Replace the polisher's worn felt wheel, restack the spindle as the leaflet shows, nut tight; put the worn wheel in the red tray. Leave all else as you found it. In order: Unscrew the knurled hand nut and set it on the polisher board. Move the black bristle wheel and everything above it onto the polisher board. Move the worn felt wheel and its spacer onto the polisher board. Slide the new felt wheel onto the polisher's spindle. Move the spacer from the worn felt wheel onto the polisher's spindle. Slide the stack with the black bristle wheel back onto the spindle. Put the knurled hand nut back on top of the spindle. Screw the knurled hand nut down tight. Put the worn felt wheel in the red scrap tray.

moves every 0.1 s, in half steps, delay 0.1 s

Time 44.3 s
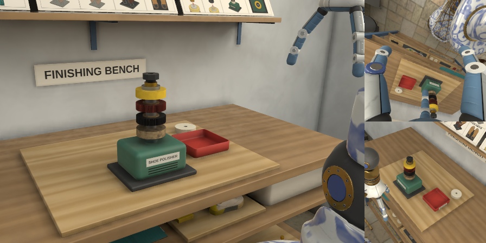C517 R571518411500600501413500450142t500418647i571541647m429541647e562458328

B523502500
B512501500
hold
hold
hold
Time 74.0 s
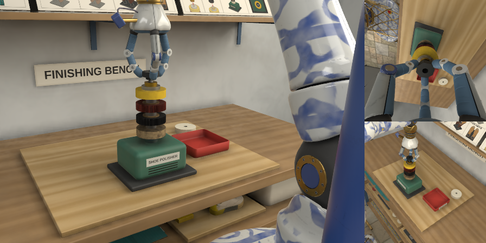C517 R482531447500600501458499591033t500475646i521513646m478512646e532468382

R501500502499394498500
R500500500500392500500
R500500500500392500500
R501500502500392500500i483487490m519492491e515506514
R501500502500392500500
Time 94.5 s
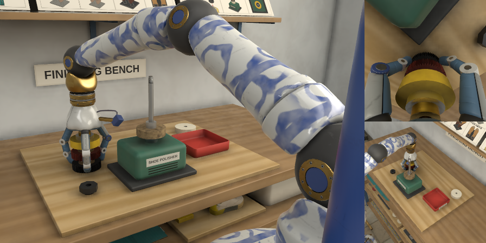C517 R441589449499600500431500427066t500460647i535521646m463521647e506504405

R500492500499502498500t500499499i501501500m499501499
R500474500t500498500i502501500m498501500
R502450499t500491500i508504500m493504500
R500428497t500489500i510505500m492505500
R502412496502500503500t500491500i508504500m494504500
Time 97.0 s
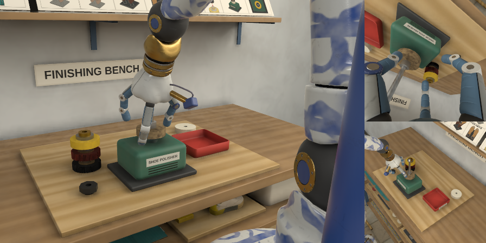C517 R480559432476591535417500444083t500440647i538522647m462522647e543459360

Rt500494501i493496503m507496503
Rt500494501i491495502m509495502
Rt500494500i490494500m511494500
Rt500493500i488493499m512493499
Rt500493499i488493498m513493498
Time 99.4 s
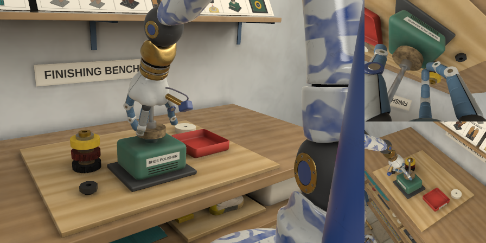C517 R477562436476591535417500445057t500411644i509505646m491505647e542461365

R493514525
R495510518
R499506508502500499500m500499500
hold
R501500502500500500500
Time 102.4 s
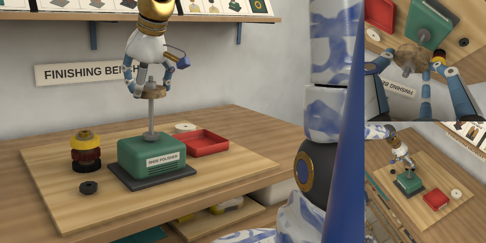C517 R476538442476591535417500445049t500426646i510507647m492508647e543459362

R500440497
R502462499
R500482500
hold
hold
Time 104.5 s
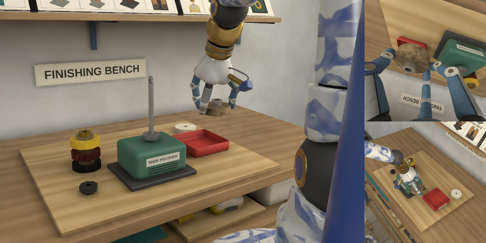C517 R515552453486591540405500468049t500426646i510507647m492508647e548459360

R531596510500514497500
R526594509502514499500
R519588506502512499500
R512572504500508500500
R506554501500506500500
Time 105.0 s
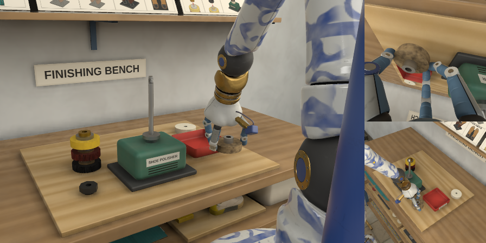C517 R524580456492591541402500482049t500426646i510507647m492508647e547464376

R503536500
R500522500
R500514500
R500512500
hold
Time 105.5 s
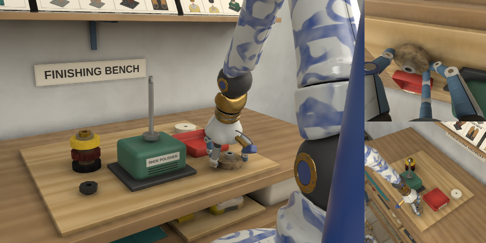C517 R525589456493591541401500484049t500426646i510507647m492508647e542467383

Rt500506501i498497499m499496499
Rt500508502i498495499m499494499
Rt500510503i497492499m499491499
Rt500512503i497490498m500489498
Rt500515504i498488498m502487497
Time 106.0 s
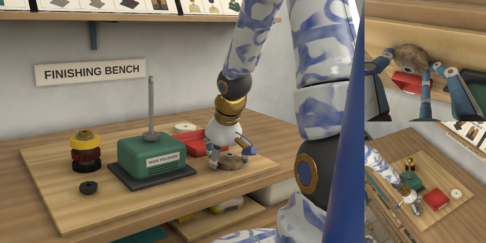C517 R525590456493591542401500484049t500425646i508507647m490507647e542467383

Rt500506504i501487497m502487496
R501502502t500508505i504487496m502488495
Rt500511506i508490498
Rt500512506i510494498m501494496
Rt500509505i509498499m500498497
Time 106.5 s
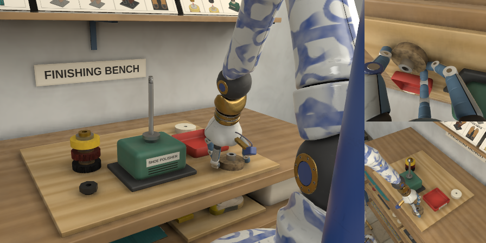C517 R525590456494591542401500484051t500419647i510502646m491502646e541467383

Rt500502502i506501500m498501499
Rt500493497i503504502m495503501
hold
Rt500485491i490504501m500502503
Rt500492495i486507500m501501502
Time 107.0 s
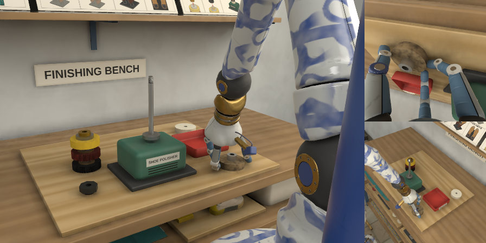C517 R525590456494591542401501484060t500414646i515503645m489505645e541467383

Rt500497498i486507499
Rt500504502i494503500
Rt500505503i504498501
R500498500i507496501
R500490500t500503502i507496501
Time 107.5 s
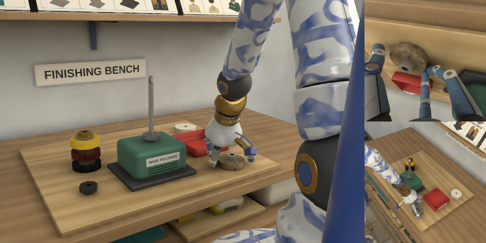C517 R525590456493591542401500484060t500409643i503510646m489506647e541467383

R500478500i504498500
R498466504
R495458511500498500500
R486458532500496500500
R475462554500494500500
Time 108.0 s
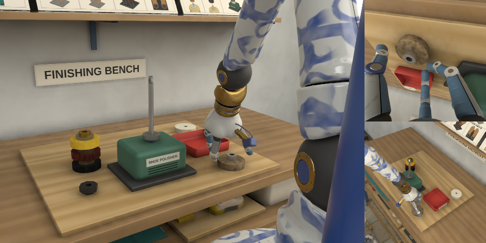C517 R524584457493591542401500484059t500412645i510506646m489506647e545465380

R466470577500492500500
R463474590500490500500
R459480595501490502500
R457486596501488502500
R455490597501488502500
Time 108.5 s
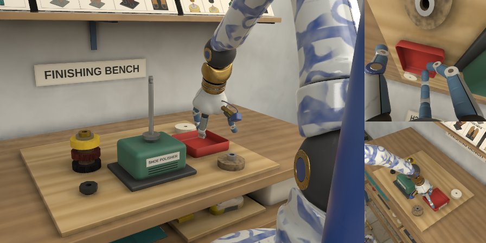C517 R516576477490591540403500477059t500412645i510506646m489506647e546471390

R457494599503488500500
R457498599503486500500
R455500597503486500500
R455506597503488500500
R456512594503490500500
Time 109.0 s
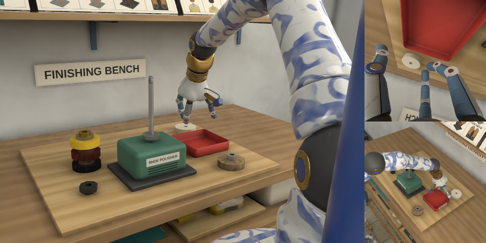C517 R504574503486591539406500465059t500412645i510506646m489506647e544488409

R462520582503492500500
R469526568503494500500
R480528541
R489526520503498500500
R497512507
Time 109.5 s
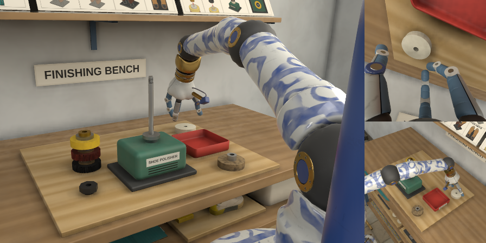C517 R495580521483591537409500459059t500412645i510506646m489506647e535513422

hold
hold
R500500500
hold
hold
hold
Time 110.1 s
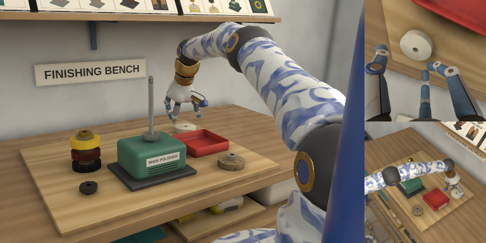C517 R495581522483591538409500459059t500412645i510506646m489506647e535515423

R499508496
R499518491
R498526490
R499530491
R502528496
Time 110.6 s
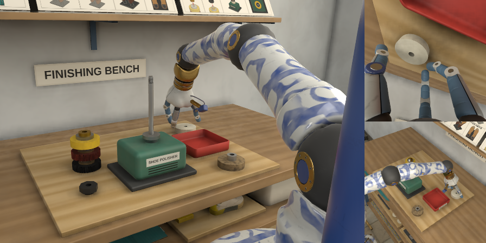C517 R495586521483591538409500459059t500412645i510506646m489506647e536514422

R504522499
R503514500
hold
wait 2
Rt500507501
hold
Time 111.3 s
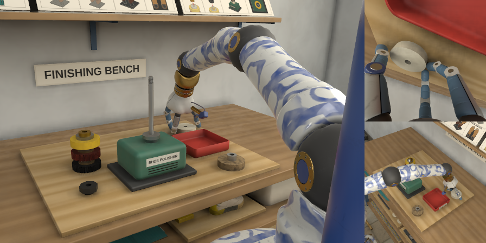C517 R495590521483591538409500459059t500412645i510506646m489506647e536515423

Rt500508501
Rt500512501
Rt500513501
Rt500514500
Rt500517500i501497500m501498499
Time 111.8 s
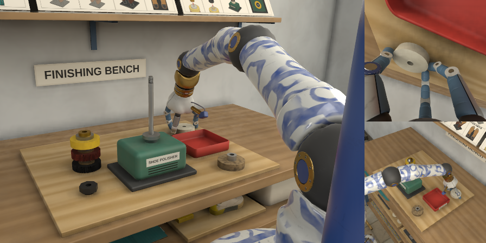C517 R495590521483591538409500459051t500425646i510508647m489507647e536515423

Rt500518500i501493499m502496498
Rt500516502i501489498m502492497
Rt500514504i501485497m502488496
Rt500511506i499484497m503485496
hold
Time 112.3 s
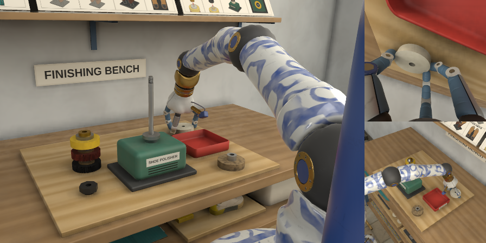C517 R495590520483591538409500459050t500429645i511509647m490509647e536514423

R503498500
R503488500
R500476500
R498454494
R495432486500498500500
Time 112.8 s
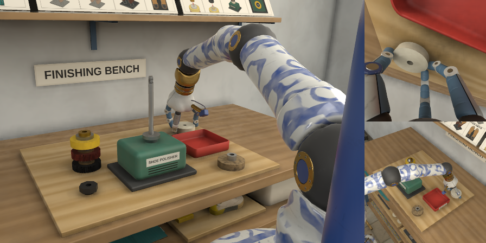C517 R495588520483591538409500459050t500424647i511505648m490505647e536514422

R493416469500496500500
R488412452500496500500
R484414438500496500500
R484418431500496500500
R482424425497496500500
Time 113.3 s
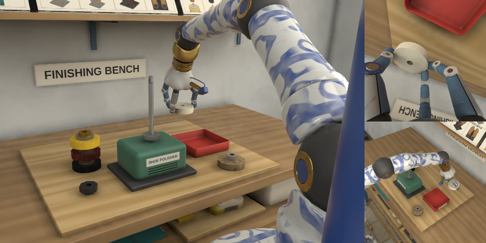C517 R493567511481590539410500457050t500424647i511505648m490505647e538496414

R481428421497494500500e517430444
R479432417497494500500
R479436414497494500500
R476438414497494500500
R476440414498494501500
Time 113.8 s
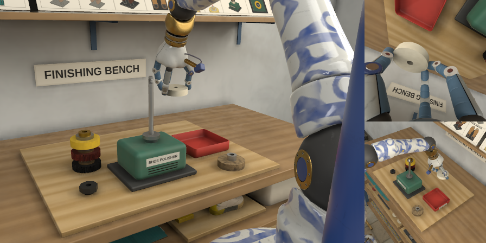C517 R487548490480590538412500452050t500424647i511505648m490505647e542477398

R477440411500494500500
R476442410499494498500
R476444410497494500500
R476444410497494500500
R477444408
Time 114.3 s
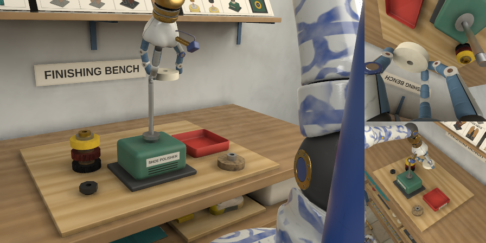C517 R481533467478590537415500448050t500424647i511505648m490505647e543465379

R476446410497496500500
R478452420498496501500
R482460432498496501500
R487472453
R492482471
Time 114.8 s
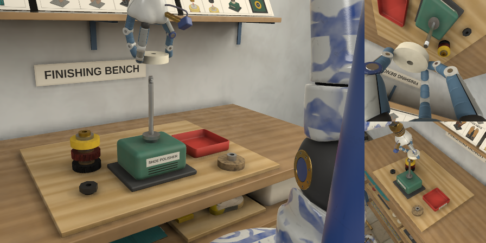C517 R476520445476590536416500445050t500424647i511505648m490505647e544459361

R496492488
hold
hold
R500500500
hold
hold
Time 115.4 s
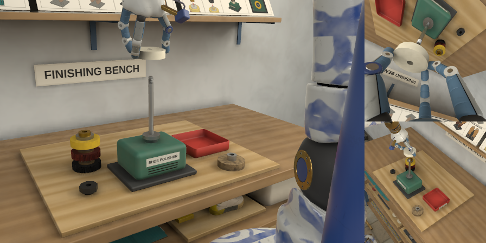C517 R475518441476590535417500445050t500424647i511505648m490505647e544458358

R500508500499500498500
R501518502498500497500
R501534502495500496500
R501544502493500497500
R501540502495500496500
R501528502
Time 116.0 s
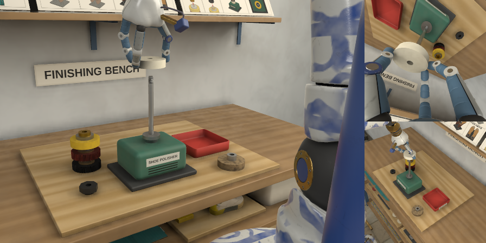C517 R475524442478592532417500445050t500424647i511505648m490505647e544459361

R500520500499500498500
R500514500
R500510500
R500508500
R500506500
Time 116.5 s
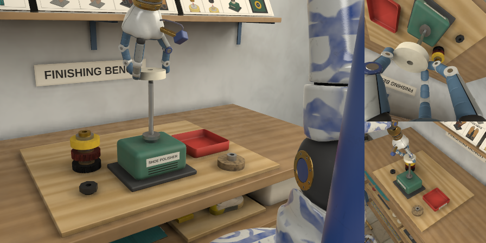C517 R475530442480593531417500445050t500424647i511505648m490505647e543460363

hold
hold
hold
R500506500
R500512500
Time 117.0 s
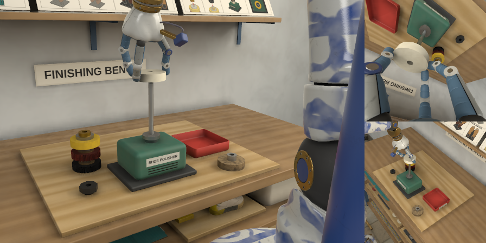C517 R475531442480593531417500445050t500424647i511505648m490504647e543460363

R500516500
R500514500
R500510500
hold
hold
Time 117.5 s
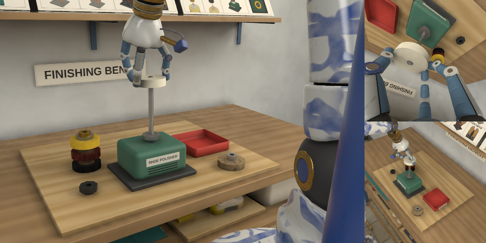C517 R475534442480593531417500445050t500424647i511505648m490504647e543460364

hold
R500510500
R500526500501500502500
R502546499505500504500
R502562499508500504500
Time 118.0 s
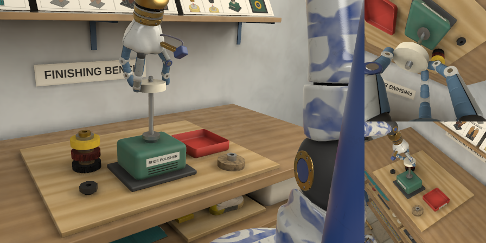C517 R475538442479592532417500445050t500424647i511505648m490504647e543460364

R502570499505500504500
R502574499504500502500
R502572499
R502568499
R503554500
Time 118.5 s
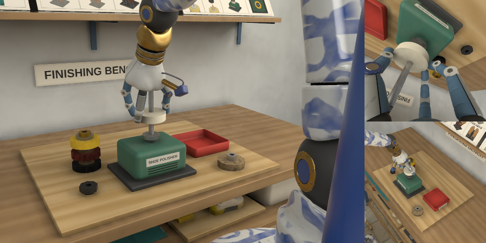C517 R475556441477591535417500445050t500424647i511505648m490504647e542461368

R501536502
R500522500
R502516499
R500510500
hold
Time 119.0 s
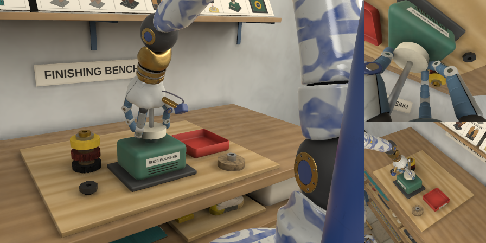C517 R475564441477591535417500445050t500424647i511505648m490504647e540463372

hold
Rt500501502i499502498m500503499
Rt500506504i498503497m500504499
Rt500510505i498503497m500505499
R500500500t500508504
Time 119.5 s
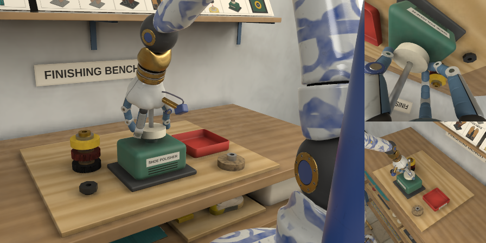C517 R475565441477591536417501445052t500423648i510508646m490507646e540463372

Rt500502502i499498500m501500500
Rt500495499i500494502m500498501
hold
Rt500485493i501497501m500497500
Rt500479488i501498500
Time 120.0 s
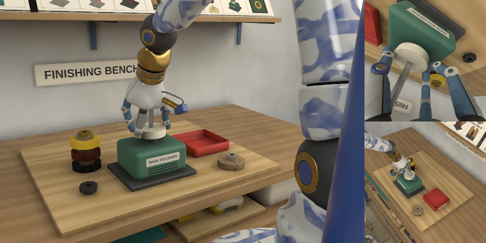C517 R475565441477591536417501445054t500419648i510506647m489508647e539463372

Rt500483490i501498499
Rt500499500
Rt500508505i501498499
Rt500509505
R504494495i500497499
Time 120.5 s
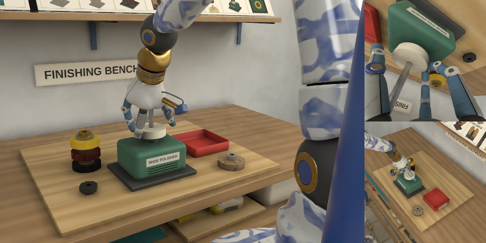C517 R475565441477591535417500445063t500406642i510506646m490506647e540463372

R508486487t500502501
R510478479i499497500
R512474475i498499500
R513480476t500501500i499501500
R514488475i500502500
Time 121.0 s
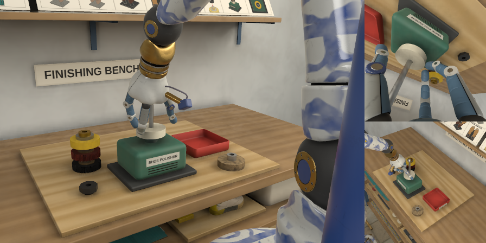C517 R477560437477590536417500445058t500411645i510504646m490506647e542461367

R521490468
R527488459
R524490464
R516494477
R508498490
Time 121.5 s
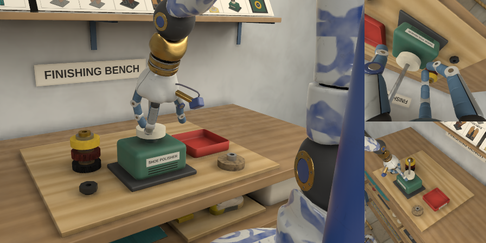C517 R483557428477590536417501445058t500412644i510505646m490506647e544458355

hold
hold
R500500500
R502498499t500509502i513508501m487508501
R504490499498500501500t500515502i520512500m480512500
R513482501497502500500t500518501i518511500
